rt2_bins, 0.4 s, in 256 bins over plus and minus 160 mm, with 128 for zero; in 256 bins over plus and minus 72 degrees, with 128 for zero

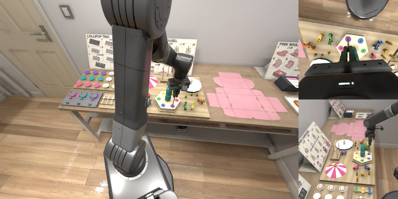R 275 -358 159, 0 0 -100, 26 97 0, 5. Camera -99 -31 685, 59 -24 -77, -38 -92 0

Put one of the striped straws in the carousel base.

0 128 128 122 128 128 128 209
